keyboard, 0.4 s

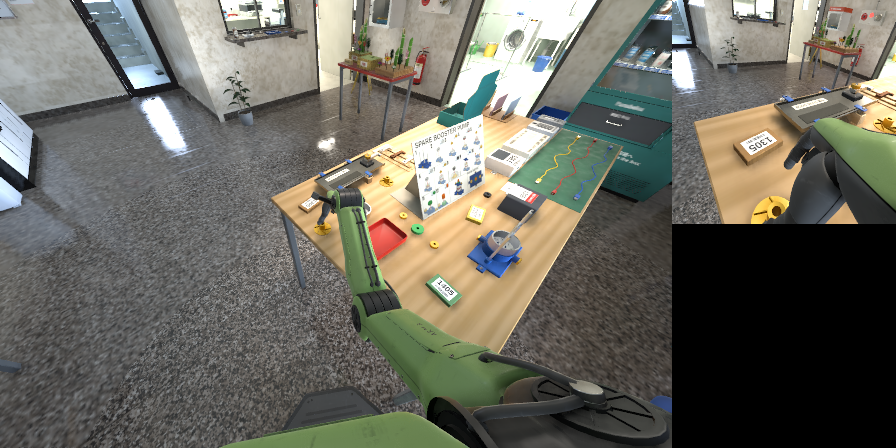R -49 570 562, -43 90 7, 17 0 98, 42, tips 15 8 125, 15 87 126, 6 44 74, -10 40 66. Base. Head -8 48. Camera 653, 0 74 67, 100 0 0

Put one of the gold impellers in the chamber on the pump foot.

> a2 f29 x17 thumb 0 5 -1 index 1 -7 0
